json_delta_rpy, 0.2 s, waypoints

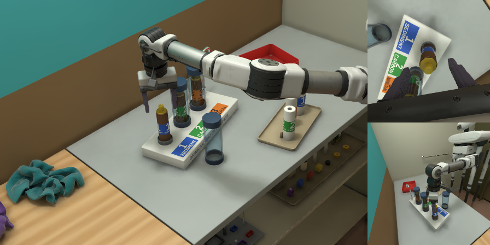R 794 348 1026, 1 0 -100, 59 81 1, 74. Base. Camera -278 1194 1949, 61 -53 -59, -70 -71 -8

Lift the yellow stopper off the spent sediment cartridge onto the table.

{"arm": {"position": {"x": 0.2, "y": 0.2, "z": 0.4}, "rotation": {"roll": 0.1, "pitch": -0.1, "yaw": 0.4}, "grip": 0.28}, "base": {"forward": 0.6, "left": -0.2, "turn_left": 0.0}}
